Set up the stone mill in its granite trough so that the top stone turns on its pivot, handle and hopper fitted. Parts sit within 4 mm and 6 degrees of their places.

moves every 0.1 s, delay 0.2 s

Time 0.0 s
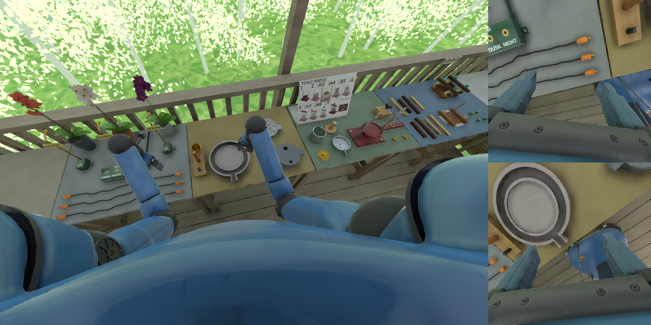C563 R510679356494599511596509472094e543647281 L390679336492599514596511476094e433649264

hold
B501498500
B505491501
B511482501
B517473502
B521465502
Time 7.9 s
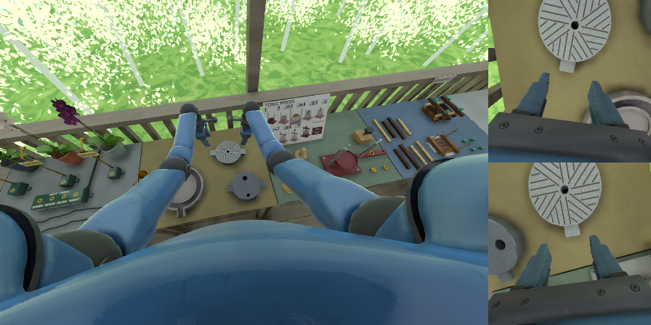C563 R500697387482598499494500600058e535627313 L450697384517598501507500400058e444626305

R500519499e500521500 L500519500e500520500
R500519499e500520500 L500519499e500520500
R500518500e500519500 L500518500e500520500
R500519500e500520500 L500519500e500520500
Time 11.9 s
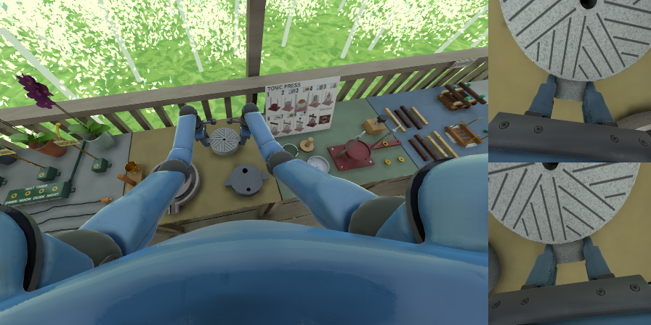C563 R496696383483598498493500600040e534629309 L447696380517599501507500400040e443630299

R464494469500498500500 L464494465500498500500
R465494470501498501500 L464494466500498500500
R466494469501498501500 L465494466
R466493469500498501500 L465493465500498500500
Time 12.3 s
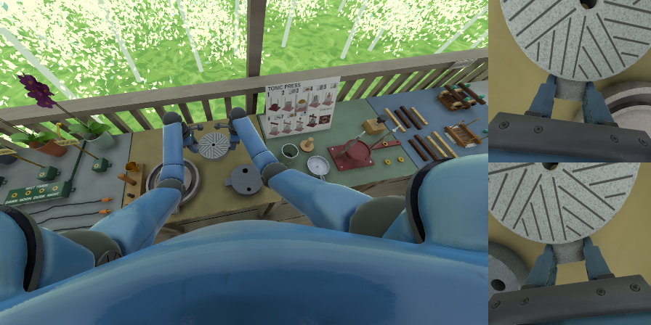C563 R482694371484599498490500599040e529633301 L432694366518598502510500401040e439639286

R466493469501497501500 L465493465
R466493469501498501500 L465493466500499500500
R465494469500498501500 L465493465500498500500
R465494469500497501500 L465493465
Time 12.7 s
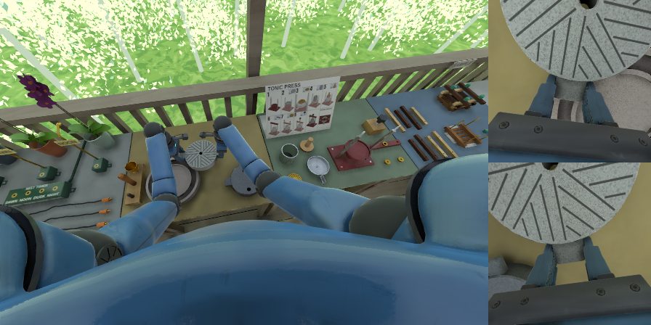C563 R466693358484599497487500599040e524635294 L417693351518598503513500401040e435644275

R466494469 L465494466500499500500
R466493469501498501500 L465494466500499500500
R466493469501497501500 L465493465500498501500
R466493470 L466493466500498501500
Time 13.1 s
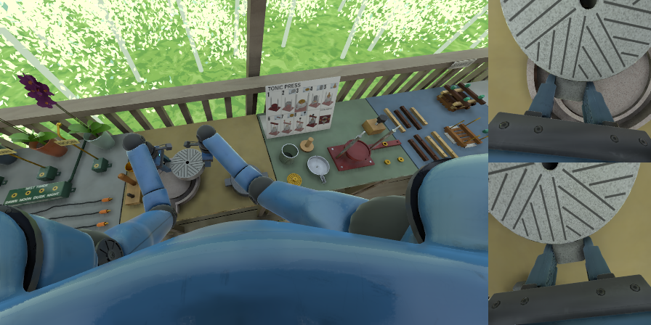C563 R451692345484599497484501599040e517635289 L402693336518598503516500401040e432647267

R469494472500498501500 L468494468499498501500
R473494475500498501500 L473495472
R482496483 L481497480500499501500
R490498490501499501500 L489498489
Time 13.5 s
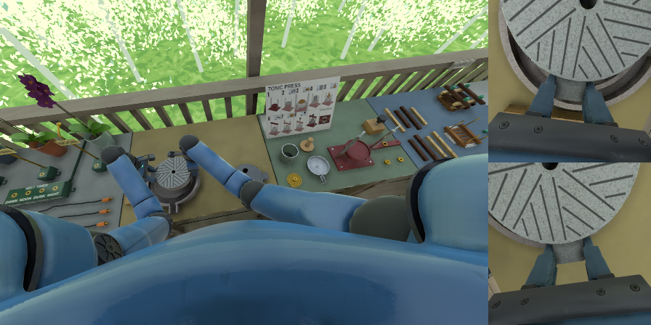C563 R437692333484599496481501598040e510633286 L388692323518598503519500402040e430648262

R497497496 L496497495
hold
hold
hold
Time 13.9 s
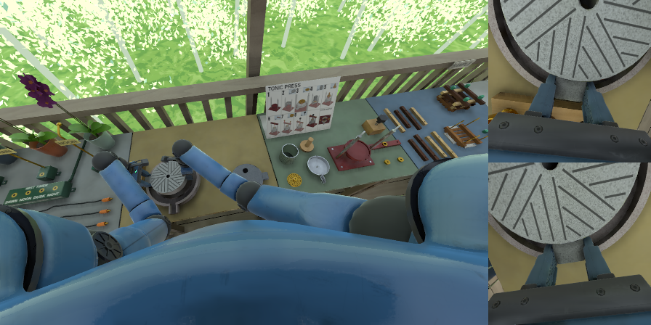C563 R434693330484599496481501598040e509632285 L385693320518598504519500402040e429648260

R502498500 L501499499
R502502500 L501504500500500500500
R502504500 L501506500
R502504500 L501505500
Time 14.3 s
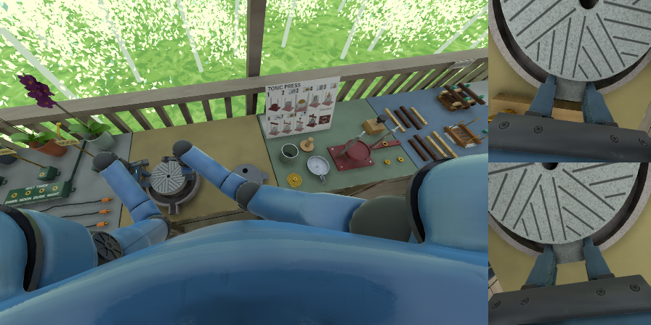C563 R434695330484599496481500598040e509632285 L385695320518598504519500402040e429648260

R502503500 L501503500
R502502500 L501502499
R502501500 L500501499
R502500500 L500500499
